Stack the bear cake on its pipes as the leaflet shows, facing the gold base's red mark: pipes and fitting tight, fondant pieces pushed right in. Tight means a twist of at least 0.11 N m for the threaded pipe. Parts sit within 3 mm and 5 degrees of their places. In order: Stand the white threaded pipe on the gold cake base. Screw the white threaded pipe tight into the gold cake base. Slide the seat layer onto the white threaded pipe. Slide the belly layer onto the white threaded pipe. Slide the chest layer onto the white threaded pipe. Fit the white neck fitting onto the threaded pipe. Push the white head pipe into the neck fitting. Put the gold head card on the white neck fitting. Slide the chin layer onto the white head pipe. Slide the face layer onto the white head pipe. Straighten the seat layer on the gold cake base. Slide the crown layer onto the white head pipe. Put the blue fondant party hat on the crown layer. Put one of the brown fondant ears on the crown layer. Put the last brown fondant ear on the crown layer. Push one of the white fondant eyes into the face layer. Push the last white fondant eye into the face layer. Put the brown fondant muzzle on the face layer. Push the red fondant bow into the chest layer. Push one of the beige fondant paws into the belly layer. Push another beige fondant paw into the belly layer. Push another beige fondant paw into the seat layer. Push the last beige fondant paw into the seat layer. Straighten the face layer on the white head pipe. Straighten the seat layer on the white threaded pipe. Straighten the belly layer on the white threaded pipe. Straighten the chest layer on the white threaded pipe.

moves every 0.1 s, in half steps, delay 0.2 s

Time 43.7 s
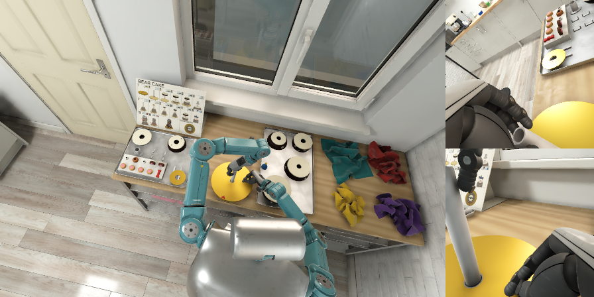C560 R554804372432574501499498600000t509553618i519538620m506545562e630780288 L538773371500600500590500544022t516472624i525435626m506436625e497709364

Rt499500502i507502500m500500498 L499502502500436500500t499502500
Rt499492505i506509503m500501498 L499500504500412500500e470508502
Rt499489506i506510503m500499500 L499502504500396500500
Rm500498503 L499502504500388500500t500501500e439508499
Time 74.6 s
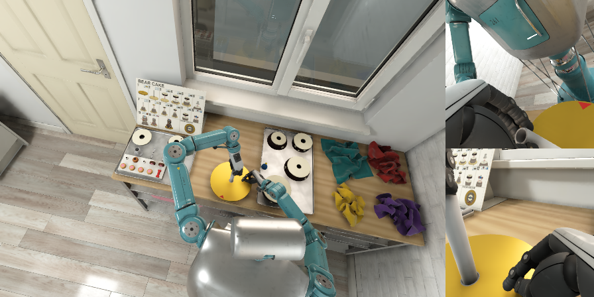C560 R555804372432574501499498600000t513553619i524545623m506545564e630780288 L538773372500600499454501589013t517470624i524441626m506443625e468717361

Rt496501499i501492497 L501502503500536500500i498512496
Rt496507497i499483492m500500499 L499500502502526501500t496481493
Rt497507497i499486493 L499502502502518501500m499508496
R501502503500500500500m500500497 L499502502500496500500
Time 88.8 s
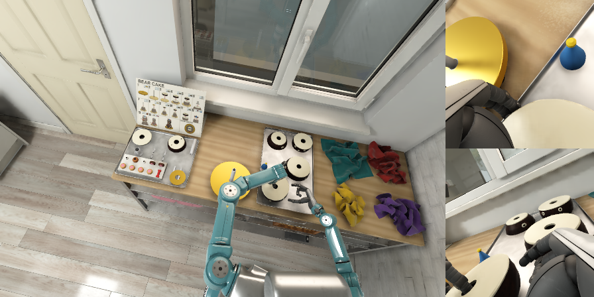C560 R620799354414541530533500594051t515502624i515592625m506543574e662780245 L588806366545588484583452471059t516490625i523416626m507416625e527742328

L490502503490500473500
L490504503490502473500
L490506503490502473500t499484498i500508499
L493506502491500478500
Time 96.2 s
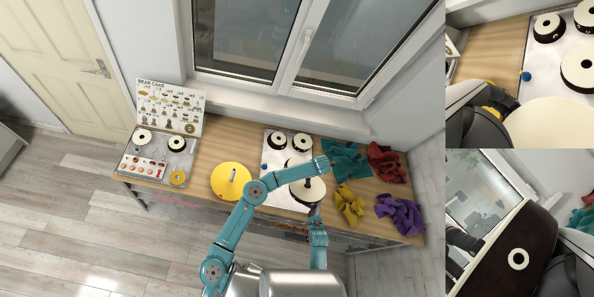C560 R616759345439506579579501561048t514504625i515589626m506544571e633797231 L611752353524592468556460427074t515498624i524409625m506409625e549710321

Ri501501500 B496554500
B495560501
B495563501
B495565500
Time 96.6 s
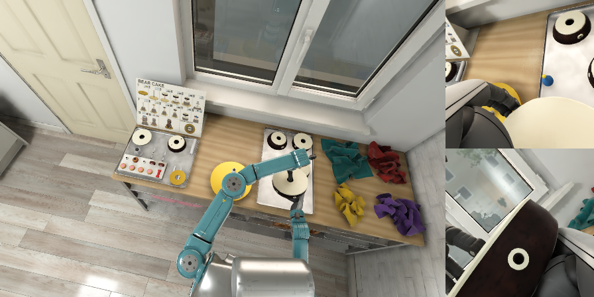C560 R595759353439506579579500561048t514504625i515589626m506544571e614797238 L590752360524592468556460427074t515498624i524409625m506409625e529710328

Rm500500501 Li500501501 B495565500
B494563500
B495560500
B495556500
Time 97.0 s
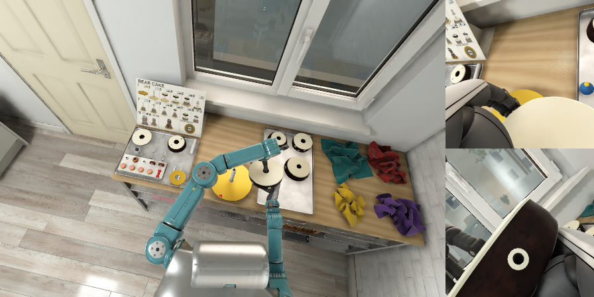C560 R567759363439506579579500561048t514504625i515590626m506544572e587797248 L562752371524591468556460428074t515498624i524408626m506409625e501710338

B496550500
B497543501
Li500501500 B497535501
B498525500
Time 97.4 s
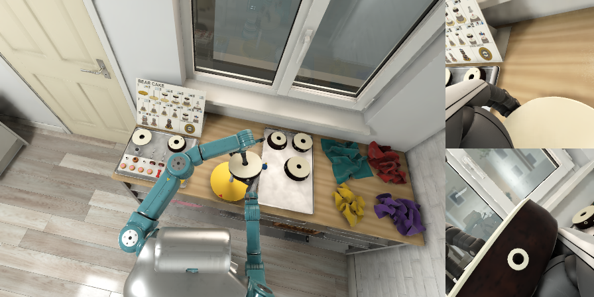C560 R544759371439506579579500561048t514504625i515590626m506544572e562797257 L539752379524591468556459428074t515498624i524408626m506409625e477710346

Li500501499 B499515500
hold
hold
hold
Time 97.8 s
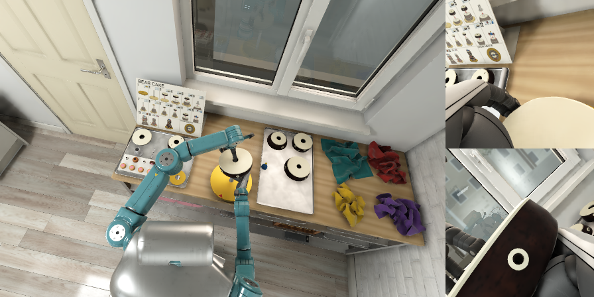C560 R534759375439506579579500561048t514504625i515590626m506544572e551797261 L529752382525591468556459428074t515498624i524409625m506409625e466710350

hold
hold
R500506500 L500508500i501501501
R500518500e510502491 L500520500
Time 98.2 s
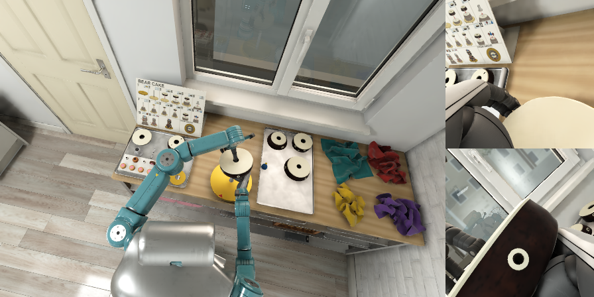C560 R535759374439506579579500561048t514504625i515590626m506544572e551797261 L530752382524591468556460428074t515498624i524409625m506409625e466710350

R498534499e516502485 L497534501
R497542501499502497500e517502483 L497542501501502498500
R500536500e514502486 L498538499i499501500
R500524500500500500500e512500491 L500524500
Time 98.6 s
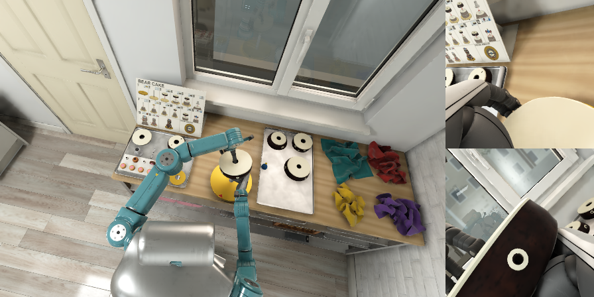C560 R535765374439507579579500561048t513504625i515590626m506544572e553798259 L529757382524591468556460427074t515498624i525409626m506409625e465713351

Re508500496 L501512498
R500502500
hold
hold
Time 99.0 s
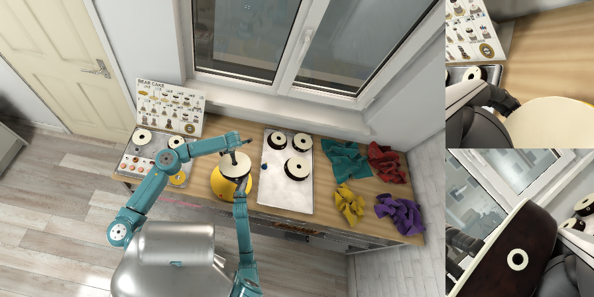C560 R535769375440507579580500561048t513504625i515590626m506544572e555798257 L529762382525591468555459427074t515498624i524409626m506409625e463716353

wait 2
R501496498 L501498498
R503496499 L503498497i500502499
hold
L501500498
hold
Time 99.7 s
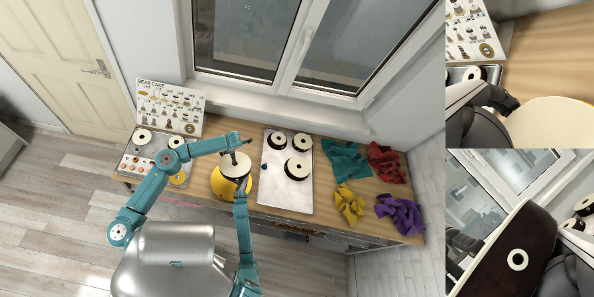C560 R535769374440507579580500561048t513504625i515590626m506544572e555798256 L530762382525591468555459427074t515498624i524409625m506409625e464716352

R498500499 Li499501501
R497504497 L499504497
R495508496 L495510496499500502500
R493514495499500502500 L496514494
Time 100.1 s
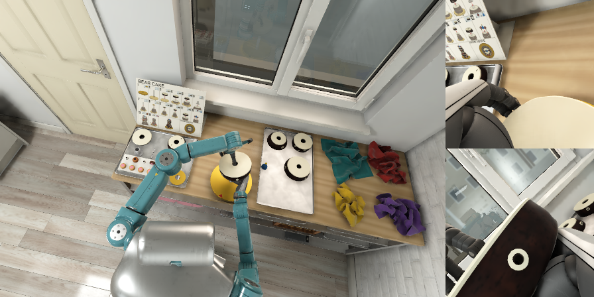C560 R535769374440507579580500561048t513504625i515590626m506544572e555798256 L530762382525591468555459427074t515498624i524408625m506409625e464716352

R493518495501502504500 L496518494501500504500i500502500
R497520497502502505500 L498520495502500505500
R498520499507500505500 L501518496507500505500
R500522500509500505500 L504518495509500505500
